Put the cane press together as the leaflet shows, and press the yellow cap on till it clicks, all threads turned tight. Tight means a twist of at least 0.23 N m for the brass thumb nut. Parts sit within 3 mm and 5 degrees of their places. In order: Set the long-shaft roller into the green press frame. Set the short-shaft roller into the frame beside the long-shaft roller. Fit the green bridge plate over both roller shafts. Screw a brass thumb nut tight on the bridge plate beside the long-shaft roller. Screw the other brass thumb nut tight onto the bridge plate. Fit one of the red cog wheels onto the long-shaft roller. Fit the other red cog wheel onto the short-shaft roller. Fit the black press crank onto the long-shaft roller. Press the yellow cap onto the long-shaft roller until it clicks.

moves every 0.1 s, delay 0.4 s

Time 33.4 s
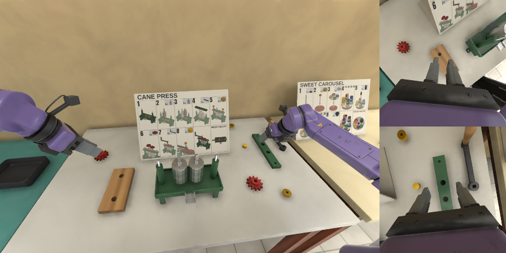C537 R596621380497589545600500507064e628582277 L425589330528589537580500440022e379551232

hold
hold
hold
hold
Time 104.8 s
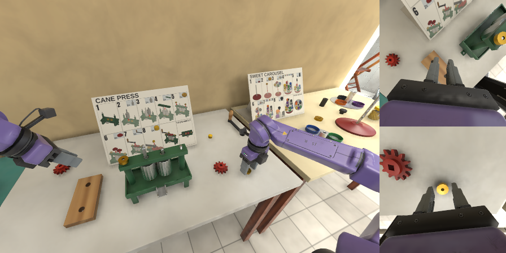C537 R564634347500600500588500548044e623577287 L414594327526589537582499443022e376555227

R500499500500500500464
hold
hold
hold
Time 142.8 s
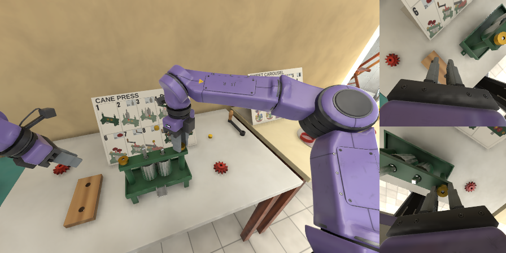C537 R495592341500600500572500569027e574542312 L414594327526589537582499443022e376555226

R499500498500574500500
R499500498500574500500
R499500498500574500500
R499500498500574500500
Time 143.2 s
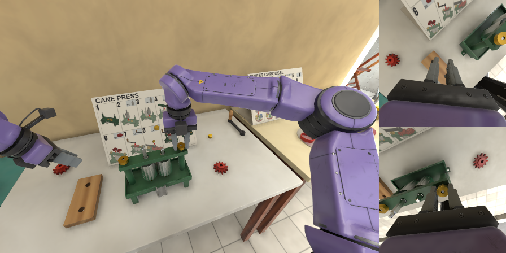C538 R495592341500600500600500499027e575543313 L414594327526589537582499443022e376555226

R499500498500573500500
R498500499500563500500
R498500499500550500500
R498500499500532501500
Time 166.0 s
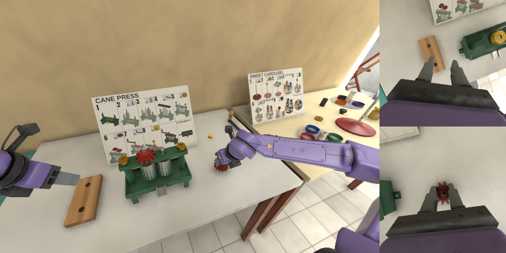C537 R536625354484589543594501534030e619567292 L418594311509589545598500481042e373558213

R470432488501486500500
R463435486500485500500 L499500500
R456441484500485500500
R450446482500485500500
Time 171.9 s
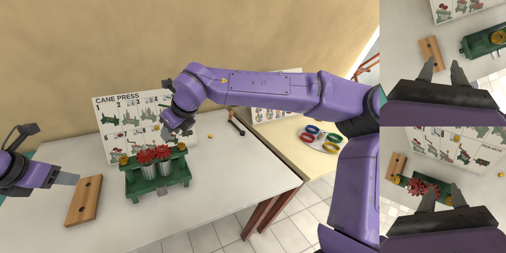C537 R490581348465589530566501575040e590539304 L418594311509589545598500481042e373558214

R556515552503513502500
R556516551503515502500
R555518550504516502500
R556520550504516502500
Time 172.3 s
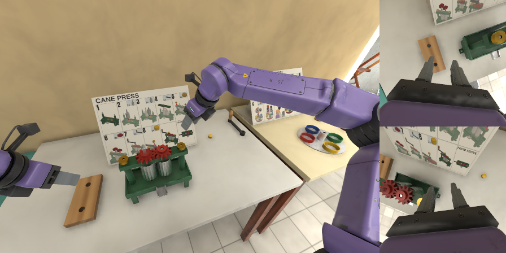C537 R506584364465588531567501574040e598545303 L418594311509589545598500481042e374558214

R556521550504516502503
R557521550504516502500
R556522549504516502500
R556523548505516502500
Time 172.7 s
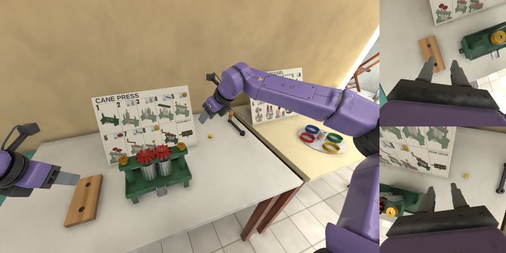C537 R523588379468587539577500563040e604551302 L418594311509589545598500481042e374558214

R556524547505516502500
R557526546505515502500
R557527546504514502500
R556529545503511501500
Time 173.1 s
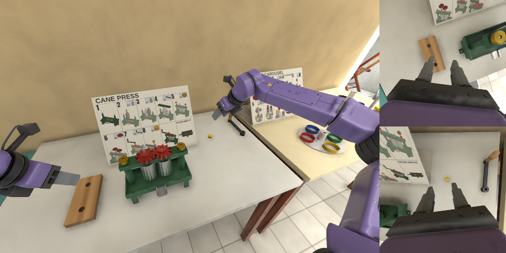C537 R540595394473584547587500550043e607556302 L418594311509589545598500481042e374558214

R554530543
R547529538
R539527531
R527524521
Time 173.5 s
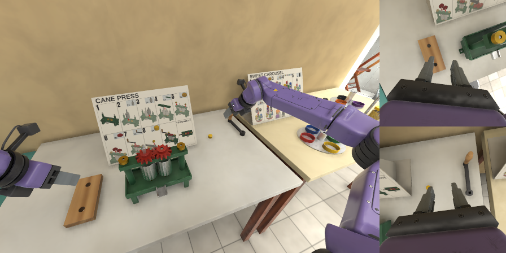C537 R555602406478582553593500538043e607559303 L418594311509589545598500481042e374558214

R515522512
R506519505501500500500
R502515502
R500511500
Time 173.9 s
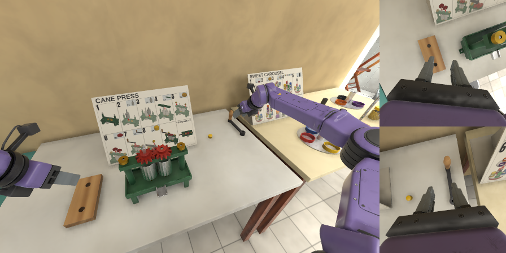C537 R571611419481581555595500532043e604564308 L418594311509589545598500481042e373558213

R500507500
R500504500
hold
hold
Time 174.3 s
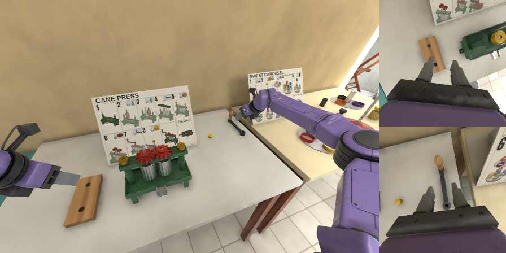C537 R574617421481581556595500532043e604566309 L418594311509589545598500481042e374558214

hold
R500510498500500500494
R500521497500500500487
R500534496
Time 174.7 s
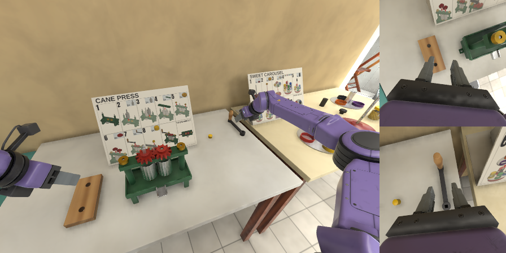C537 R574619421481581556595500532043e604567309 L418594311509589545598500481042e374558214

R500541497
R500537498
R500529499
R500517500
R500509500
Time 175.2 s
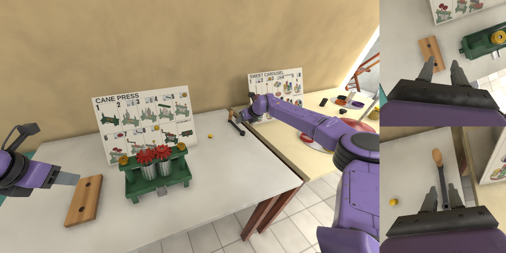C537 R574623420481581556595500532030e604568309 L418594311509589545598500481042e374558214

hold
R500501500500500500470
hold
hold
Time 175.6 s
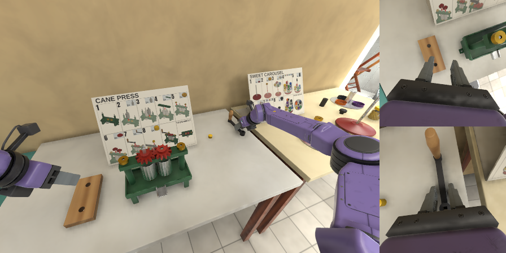C537 R574633420481581556595500532030e604571309 L418594311509589545598500481042e374558214

hold
hold
hold
R500492499
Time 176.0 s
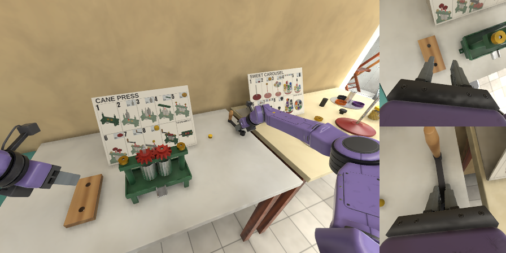C537 R574634420481581556595500532016e604572309 L418594311509589545598500481042e374558214

R498482497
R493470491
R485460482501499500500
R474453470501493500500
R465451460501487500500
R456452453500480500500
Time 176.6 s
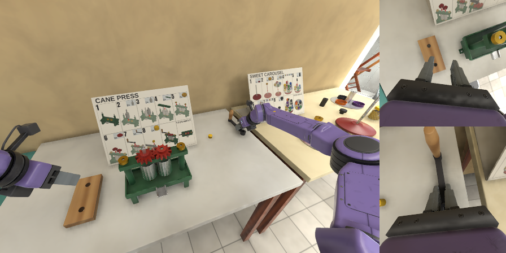C538 R573631419481581555595500532016e604570308 L418594311509589545598500481042e373558213

R451454450500476500500
R447456449500473501500
R445458448500472501500
R444460448500472501500
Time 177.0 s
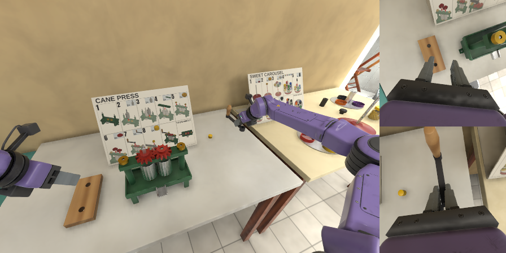C537 R565617409476581554591499541016e610566302 L418594311509589545598500481042e373558214

R443461448500472500500
R442463448500472500500
R440464448500472501500
R439465448500471501500
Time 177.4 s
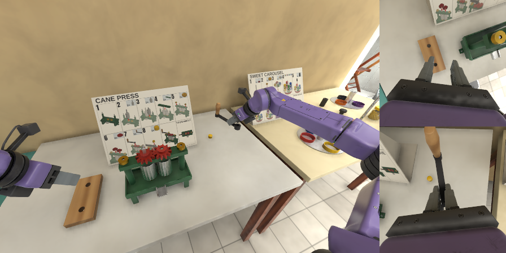C537 R549605394463581545577500564016e614564298 L418594311509589545598500481042e373558214

R439466449500471501500
R439467449500471501500
R438469450500472501500
R437470450500472501500
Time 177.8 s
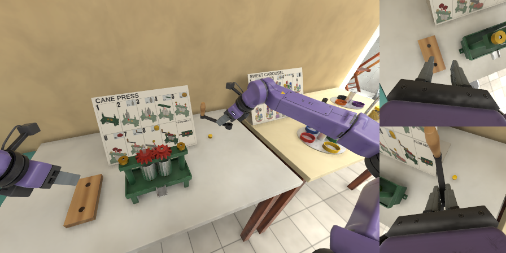C537 R532594379452581533555500583016e612561298 L418594311509589545598500481042e374558214

R436471450500472501500
R436472450500472501500
R435472451500472501500
R435473452500472501500
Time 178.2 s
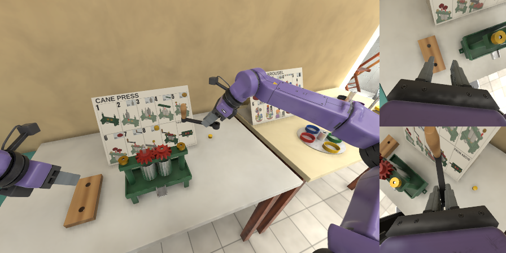C537 R513585365444581517529500596016e607555301 L418594311509589545598500481042e374558214

R434475452500472501500
R433477453500472501500
R433479453500473501500
R432482455499479501500
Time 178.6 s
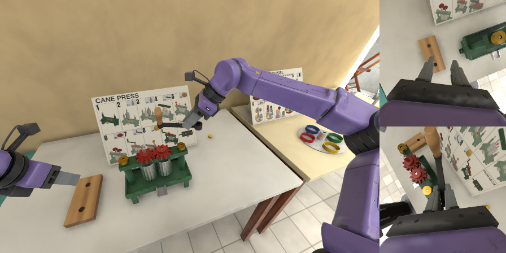C537 R497578352442581503504500600016e600550305 L418594311509589545598500481042e374558214

R433487458499486502500
R441495464499492502500
R452504472
R469512482
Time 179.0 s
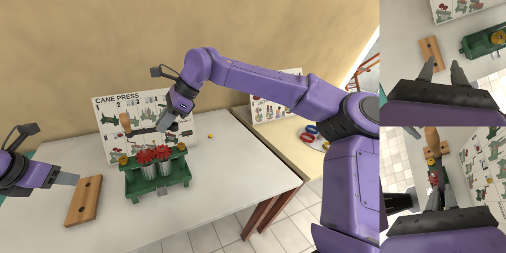C537 R477571339444582486476500597016e585544310 L418594311509589545598500481042e374558214

R483517491500500501500
R494517497
R499515500
R500511500
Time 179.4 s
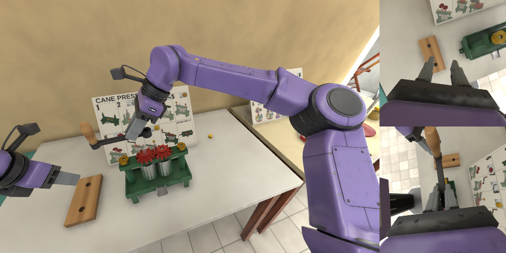C537 R459571328445581480467500594016e568541313 L418594311509589545598500481042e374558214

hold
R500503500
R500501500500500501500
hold
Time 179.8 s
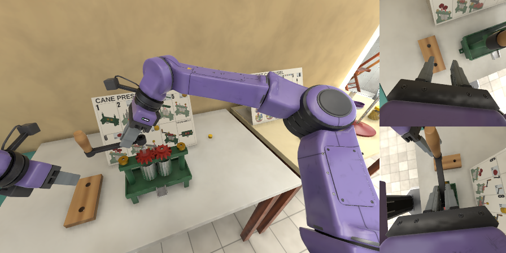C537 R457576327445581481467500594016e567543314 L418594311509589545598500481042e374558214

hold
hold
hold
R500500500
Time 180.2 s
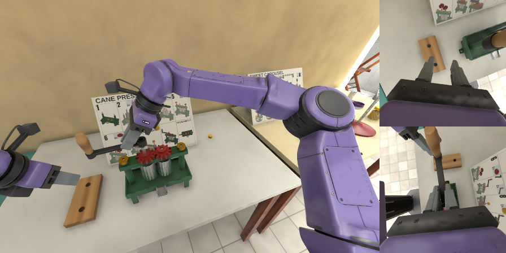C537 R457577327445581481467500594016e567543315 L418594311509589545598500481042e374558214

R500502501499500501500
R500505501
R501506501
R501507500
R501507500
R500507499
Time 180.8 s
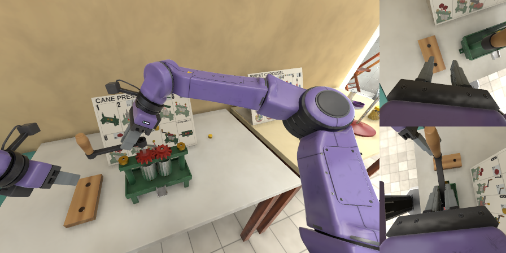C537 R457577327444581480467500594016e567544315 L418594311509589545598500481042e374558214

R500507500
R500507500
R500507500e501500500
R500507500
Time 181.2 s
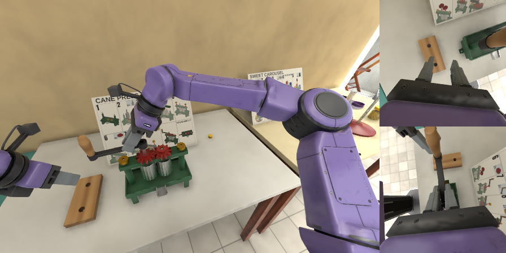C537 R457580327444581480467500594016e568545316 L418594311509589545598500481042e374558214

R500507499
R500507499
R500507500
R500507500
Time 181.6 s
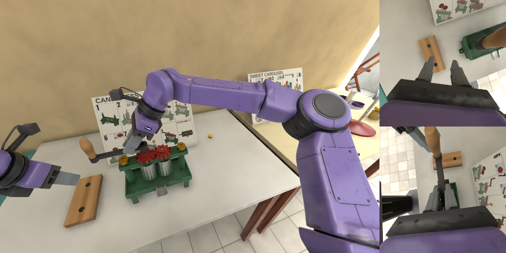C537 R457582327444581480467500594016e568545316 L418594311509589545598500481042e374558214

R500506500
hold
R500502500
R500501500
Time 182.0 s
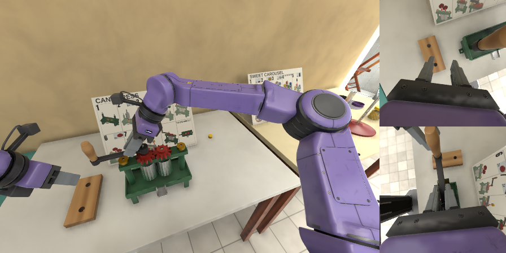C537 R457584327444581480467500594016e568545316 L418594311509589545598500481042e374558214

hold
hold
R500501500500500500512
hold
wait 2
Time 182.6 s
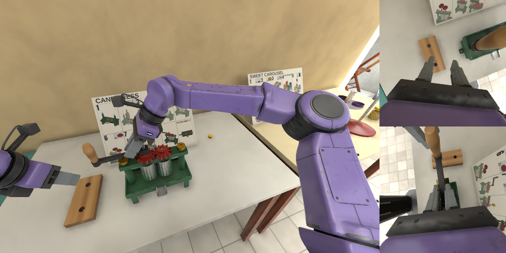C537 R457586327444581480467500594016e568546316 L418594311509589545598500481042e374558214

R500494499
R500483500
R503467505500504500500
R507453515500511500500
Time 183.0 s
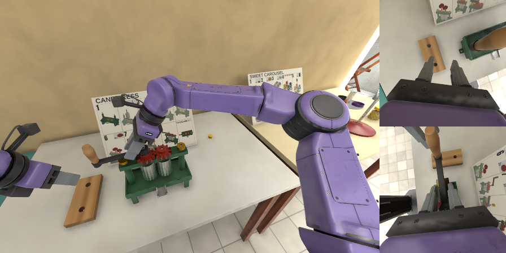C537 R457586327444581480467500594028e568546316 L418594311509589545598500481042e374558214

R516452529500518500500
R527465544500523499500
R537485556500525499500
R544502562500526499500
